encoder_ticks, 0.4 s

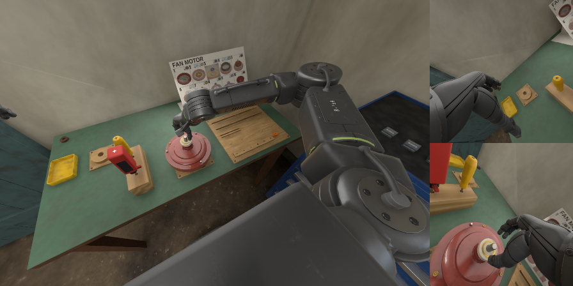R joints 90 46 -97 123 53 -66 65, 487 -92 152, 0 0 -100, 94 35 0, 45, tips 13 11 105, 20 68 105, 5 68 105, -8 34 51, -18 34 46. L joints 147 61 -129 114 91 -67 50, 502 270 347, 0 0 -100, -100 0 0, 81, tips 13 10 103, 18 -89 104, 3 -90 105, -11 -90 102, -24 -88 86. Torso joints 714. Base. Camera 119 -33 567, 53 -27 -80, -46 -89 0
3067,2577,948,3444,2647,1301,2789,45,13,11,105,20,68,105,5,68,105,-8,34,51,-18,34,46,3721,2741,585,3343,3079,1284,2612,81,13,10,103,18,-89,104,3,-90,105,-11,-90,102,-24,-88,86,714,0,0,2048

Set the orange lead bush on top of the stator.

3074,2576,950,3445,2656,1298,2787,45,13,11,105,20,68,105,5,68,105,-8,34,56,-18,33,49,3720,2741,583,3345,3076,1286,2613,81,13,10,103,18,-89,104,3,-90,105,-11,-90,102,-24,-88,86,715,0,0,2048
